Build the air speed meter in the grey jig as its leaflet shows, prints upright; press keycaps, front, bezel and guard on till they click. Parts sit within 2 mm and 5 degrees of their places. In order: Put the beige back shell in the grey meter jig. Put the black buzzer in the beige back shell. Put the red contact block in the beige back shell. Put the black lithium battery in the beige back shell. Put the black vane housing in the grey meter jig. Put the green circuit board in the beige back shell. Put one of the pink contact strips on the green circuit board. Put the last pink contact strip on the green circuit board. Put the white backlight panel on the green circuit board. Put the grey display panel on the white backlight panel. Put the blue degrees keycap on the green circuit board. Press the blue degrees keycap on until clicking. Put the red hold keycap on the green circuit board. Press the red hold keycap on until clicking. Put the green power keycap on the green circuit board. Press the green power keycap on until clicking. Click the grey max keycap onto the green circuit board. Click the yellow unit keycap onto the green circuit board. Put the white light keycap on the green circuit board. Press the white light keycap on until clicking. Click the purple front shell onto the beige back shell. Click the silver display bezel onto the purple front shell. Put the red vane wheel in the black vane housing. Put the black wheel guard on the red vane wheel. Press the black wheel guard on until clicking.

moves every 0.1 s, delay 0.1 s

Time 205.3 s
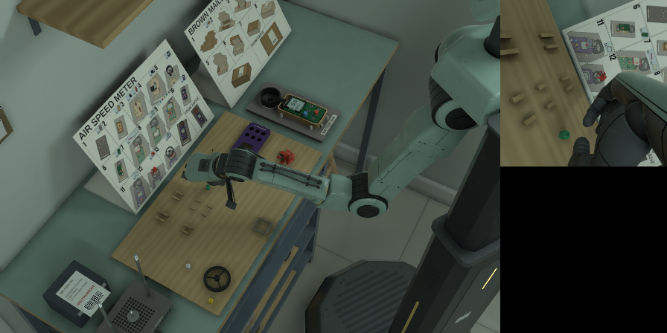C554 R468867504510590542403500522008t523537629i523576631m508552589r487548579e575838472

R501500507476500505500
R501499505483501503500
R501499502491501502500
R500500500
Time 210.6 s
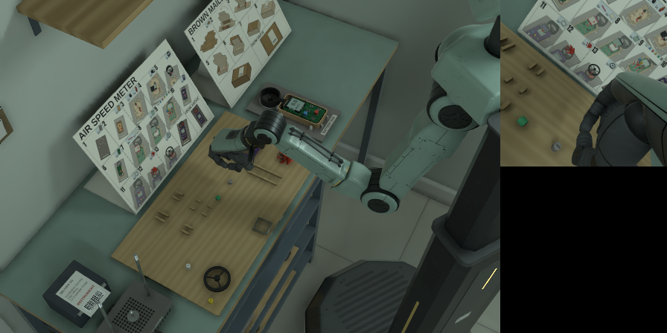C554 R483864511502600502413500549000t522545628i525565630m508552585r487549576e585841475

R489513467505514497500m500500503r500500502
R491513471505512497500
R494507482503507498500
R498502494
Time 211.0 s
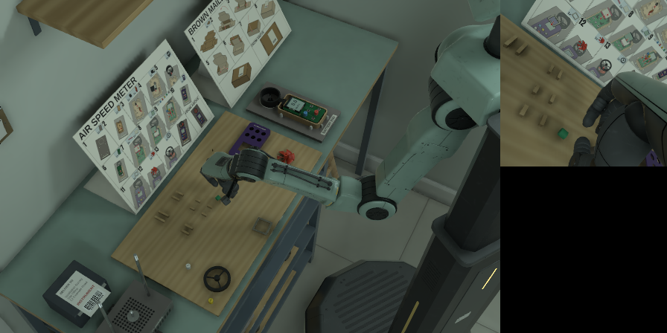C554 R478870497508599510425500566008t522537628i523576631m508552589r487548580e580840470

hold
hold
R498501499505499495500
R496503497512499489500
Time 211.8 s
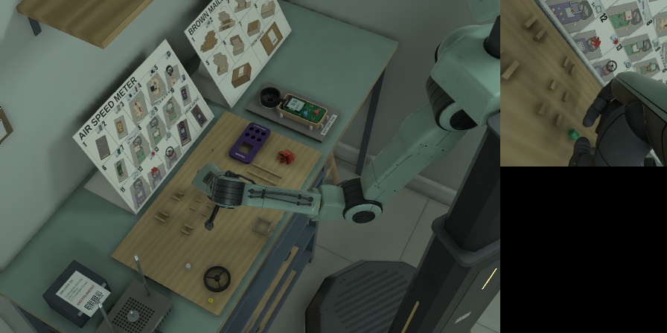C554 R476872495531589533426500568008t522537628i523576631m508552589r487548580e568836465

R497506497512499490500
R499507498507500494500
R499506499
R499505500
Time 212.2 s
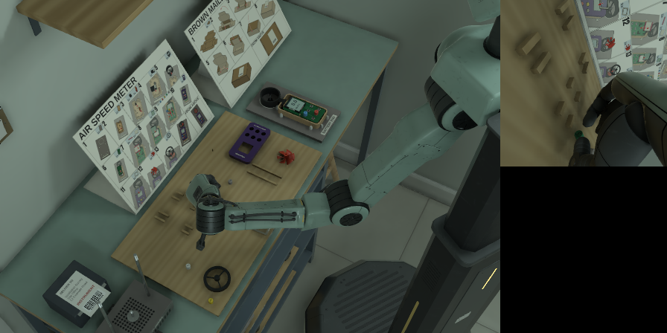C554 R475874494545575549426500568008t522537628i523576631m508552589r487548580e559831461

R500503500
hold
hold
Rt500501500i500498500
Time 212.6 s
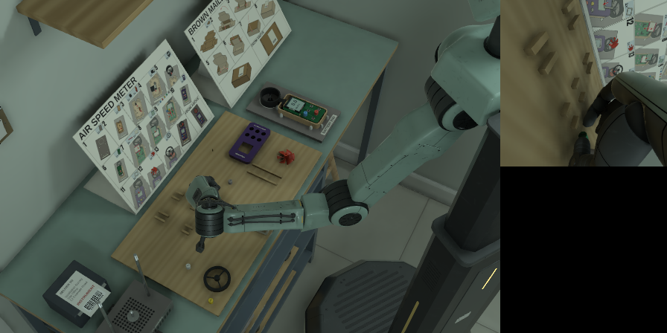C554 R475875494545574549426500567008t522537628i523576631m508552589r487548580e559831461

Rt500505500i501495500
hold
Rt500503500i501495500
Rt500501500i500495500
Rt500501500i500495500
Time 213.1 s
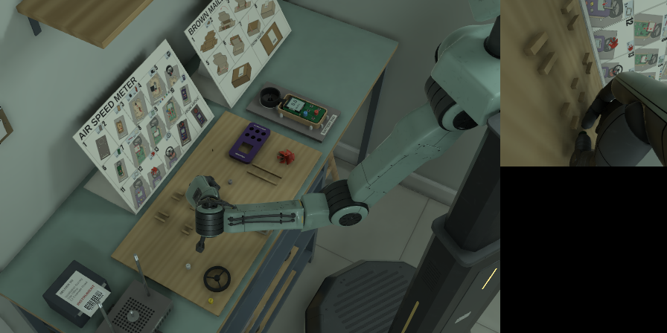C554 R475875494545575549426500567001t522541628i524571631m508552589r487548580e559831461

Rt500502500i500495500
Rt500503500i501495500
Rt500499500i500499500
Rt501502499i501498499m500500499r500500499
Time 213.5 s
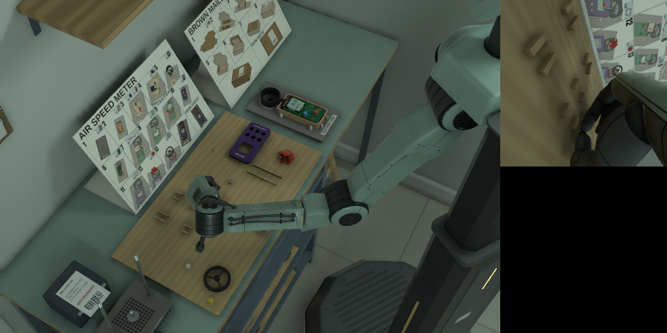C554 R475875494545575549426500567000t522542629i525568631m508552589r487548580e559831461

Ri501498498m500500496r500500496
R501499500t500504499i500497499
R501497500499500500500i500497499m500500496r500500496
R500494502495500504500t500503499m500500496r500500497
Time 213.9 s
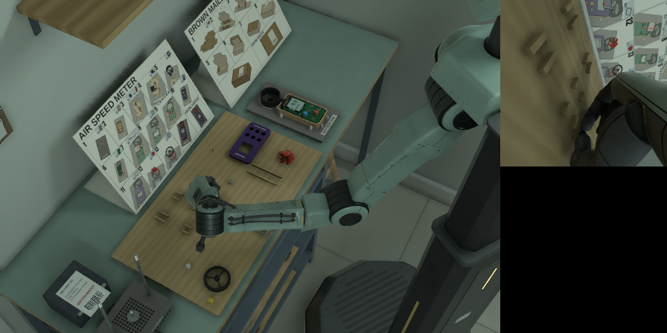C554 R475875494545575549426500567000t522542629i525568631m508552586r487548576e559831461

R501493504490500509500r500501497
R503493505485500514500
R504494506480500518500
R504496507478500520500
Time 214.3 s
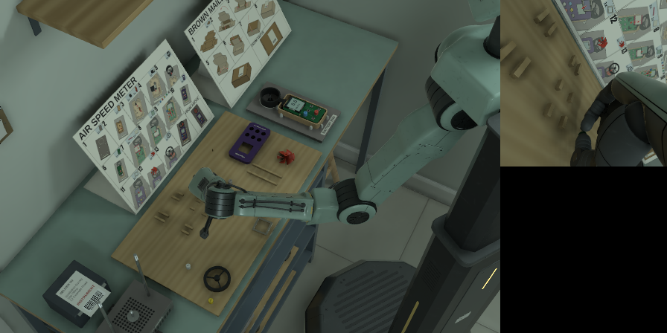C554 R475873495531589534426500567000t522542629i524568631m508552582r487549573e565834464

R504498507477500521500
R504499507476500521500
R504500507476500521500t501503498m500501499
R504501508477501521500r500501499
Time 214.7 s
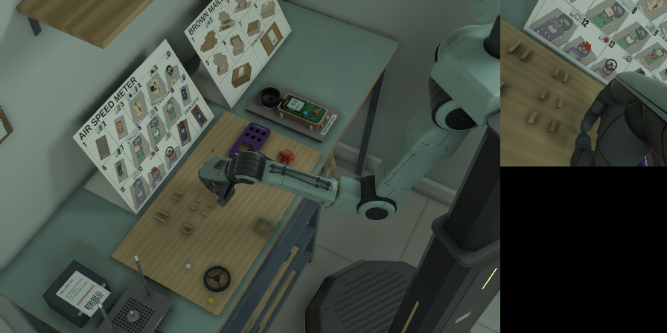C554 R476872496500600499426501567000t522542629i524568631m508552582r487549572e581840470

R504503508477501521500m500500499
R504505507478500520500m500500499
R504505506481500518500
R503506504485501514500
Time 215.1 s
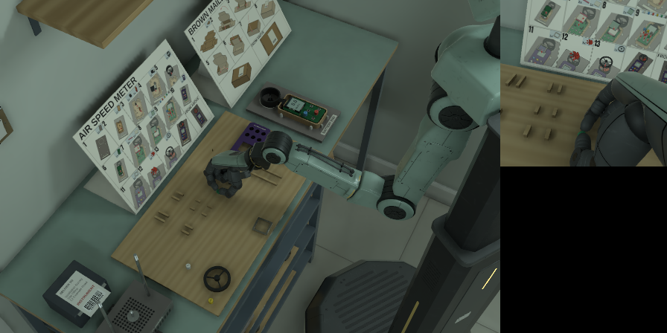C554 R476873498471590467425500567000t523542629i524568631m508553581r487550572e596843472

R501506503489501510500
R501506502494500505500
R500504501498500502500
R500502500
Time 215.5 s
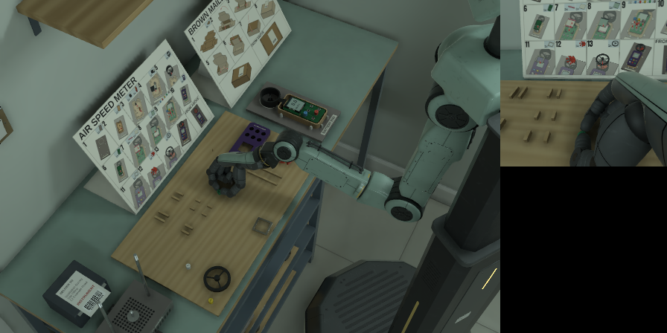C554 R476874498460580455426501567000t523542629i524568631m508553581r487550572e602844471

Rt500502499
Rm500500501r500499501
hold
Ri500498499r500500501
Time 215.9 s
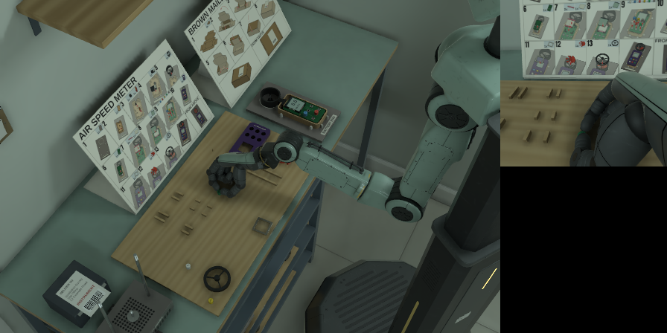C554 R476875498460580455426500567000t523542629i525567631m508553581r487550572e602844471

Rt500501500i500499500r500501500
Rt500499500i500501500m500500499r500501499
hold
Rt500498500i500502500
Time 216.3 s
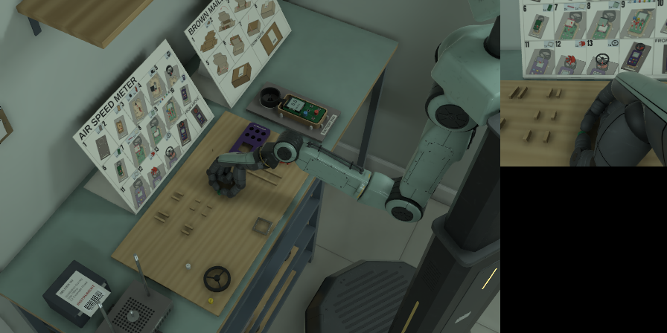C554 R476875498460580455426500567000t523542629i524568631m508553581r487550572e602844471

Rt500496500i499505500m500500503r500499503
Rt500494500i499508500m500499506r500498505
Rt500496500m500500503r500499506
Rm500500503r500499504
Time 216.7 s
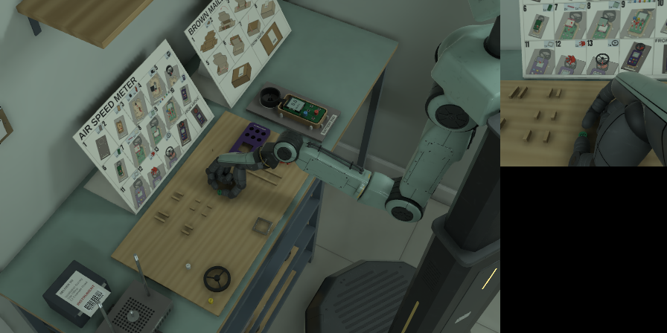C554 R476875498460580455426500567007t522537629i524575631m508552585r487549575e602844471

Rm500500504r500500504
Rr500500504
R499497499501500499500r500500504
R499492498504500496500
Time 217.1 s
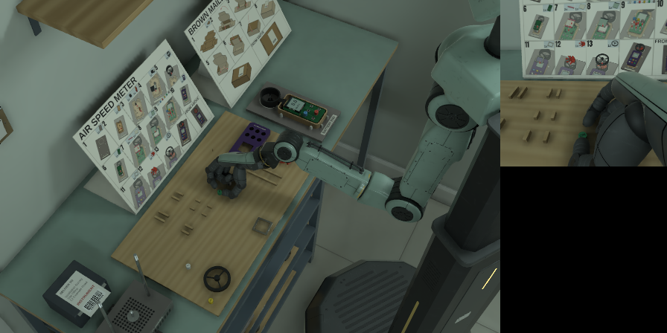C554 R476874498460580455426500567009t522536629i523577631m508552589r487548580e602844471

R499489498510500491500r499500500
R499490500516500486500m500500501r500500498
R499491500520500482500
R500492501522500480500
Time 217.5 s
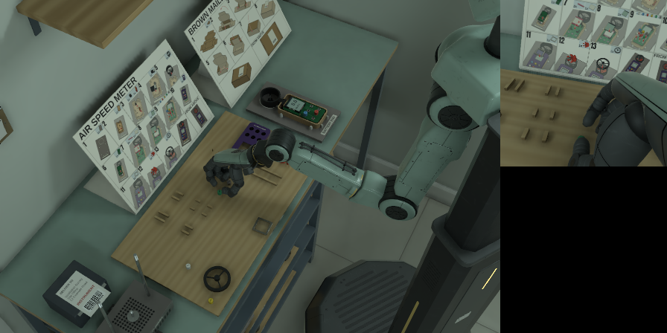C554 R477871498471590468426500567009t522536629i523577631m508552589r486548581e597843472

R500494501521500481500
R500496501517500484500
R500498500510500490500
hold
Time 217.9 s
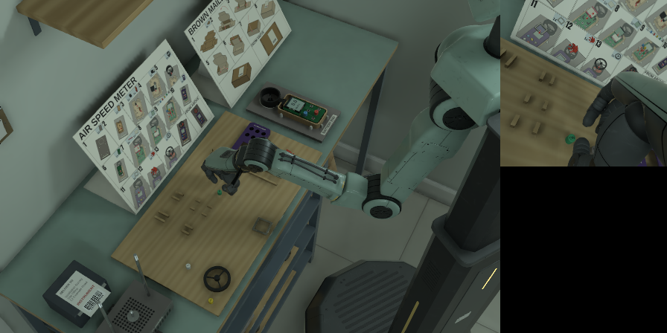C554 R478869500499600498426500568009t522536629i523577631m508552590r487548580e585841472

hold
R497503497500492500500
R494506494500487500500
R496510495500491500500
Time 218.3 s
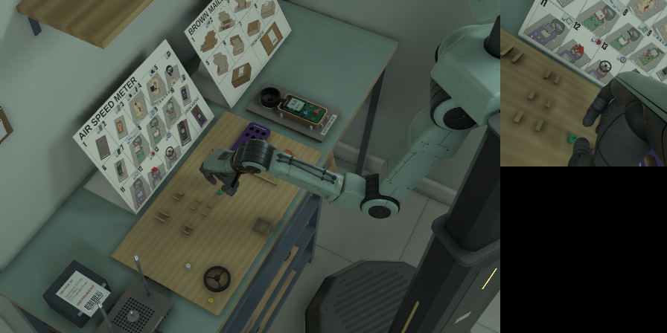C554 R477870499500600500421500562009t522536629i523577631m508552590r487548580e584841472

R499512498
R500510500
R500507501
hold
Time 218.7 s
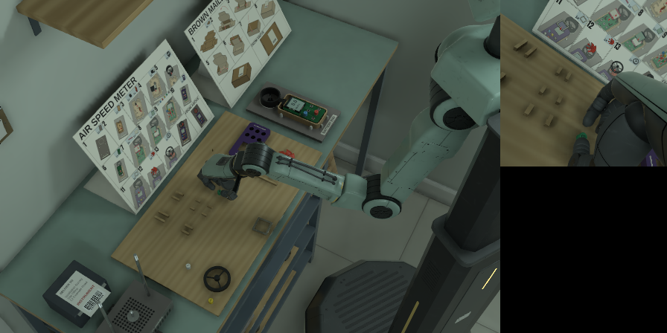C554 R476874498500600500418500557009t522536629i523577631m508552590r487548580e585841472

R500501500
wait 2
Rt500501500i500497499
Rt500505500i501494499
hold
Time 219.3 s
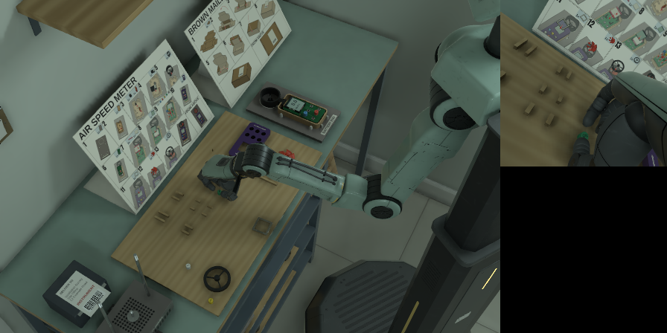C554 R476875498500600500418500558009t522536629i523576631m508552590r487548580e585841472

Ri501495500
Ri500496500
Rt500501500i500496500
Rt499503500i500495500
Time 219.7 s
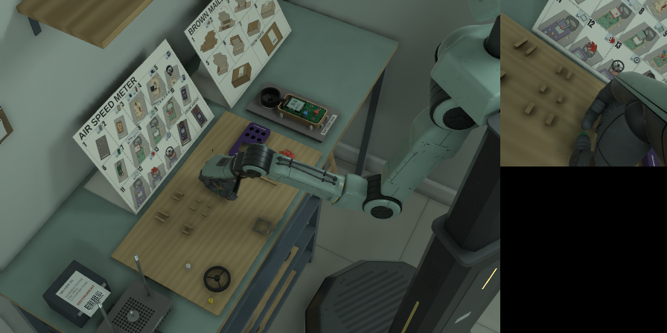C554 R476875498500600500418500558001t523541629i525570630m508552590r487548580e585841472

Rt500504500i501495500
Rt500501499i500499499m500500499
Rt501503498i501498498m500500497r500500497
R500500500m500499496r500500496
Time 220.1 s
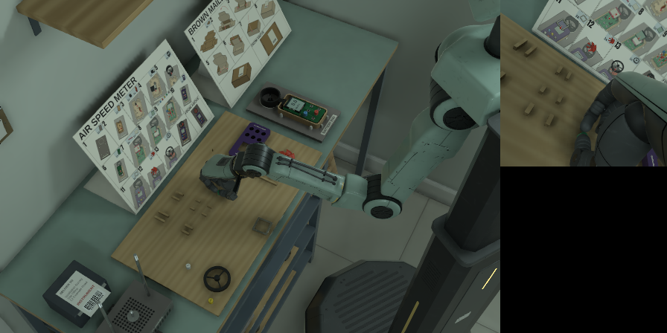C554 R476875498500600500418500558000t522541630i525567632m508552590r487548580e585841472

R500498500t501504498i501496498m500500496
R500496500m500500496r500500497
Rm500500496r500500497
hold
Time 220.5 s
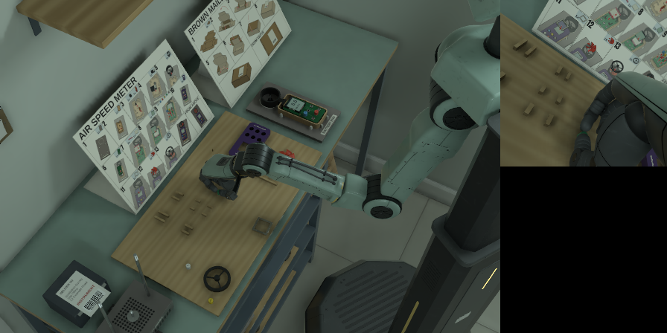C554 R476874498500600500418500558000t523542629i525567631m508552584r487548575e585841472

Rm500501497r500501498
hold
R500499500
R500496500t500504499r500501499
R500492500
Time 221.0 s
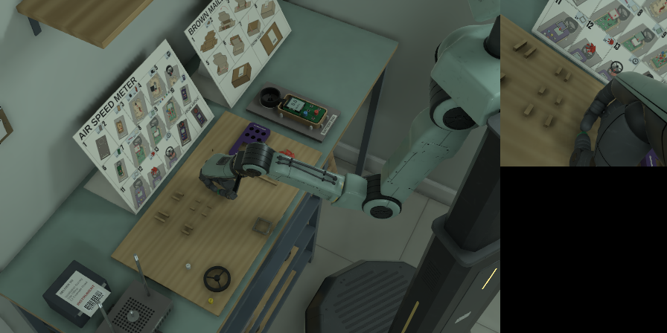C554 R476874498500600500418500558000t523542629i525567631m508553580r487549572e585841472

R500488500
R500485500
R502482503
R507482507500501500500
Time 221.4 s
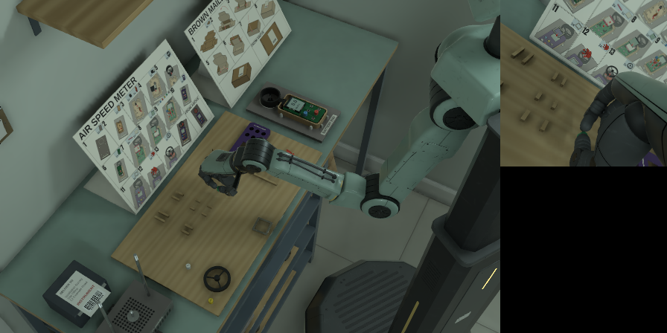C554 R476870498500600500418500558000t523542629i525567631m508553580r487550572e584841472

R517485517500503500500
R528489526500505499500
R535494534500506499500
R539498538500506500500
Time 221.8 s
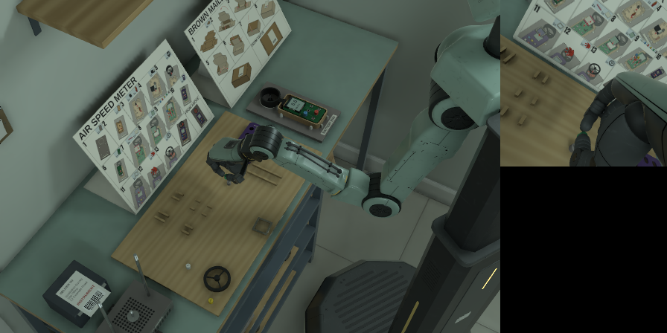C554 R484862506500600500421500561000t523542629i525567631m508553580r487550572e587841473

R541500540500507500500
R540500539500507499500
R540501539500507499500
R540501540501507499500
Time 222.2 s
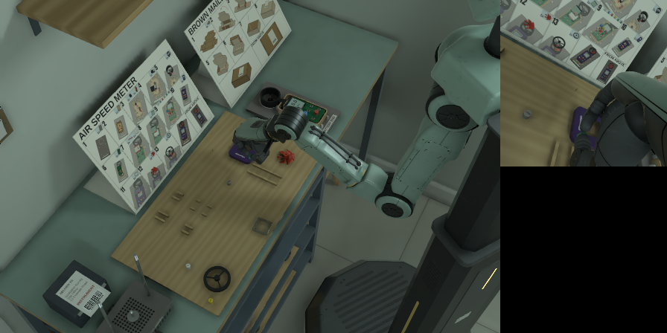C554 R501862523500600499427500569000t523542629i525567631m508553580r487550572e597843474

R541500540501507499500
R540500539500506499500
R540500540501507500500
R540500540501507500500
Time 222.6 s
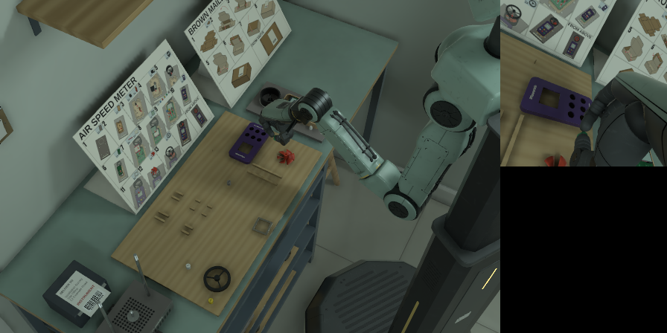C554 R517862538500600499434501575000t523542629i525567631m508553580r487550572e603844473

R541500540501507499500
R540500539501507499500
R539500539500507499500
R537501537500506499500
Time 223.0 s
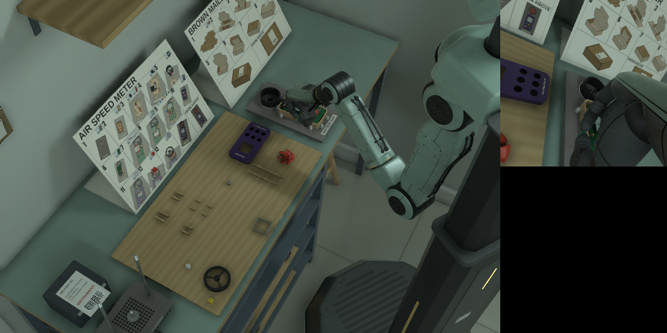C554 R536862556499600499442500581000t523542629i525567631m508553580r487550572e604844474

R530504530501505499500
R521507521501504499500
R510507511
R503507503
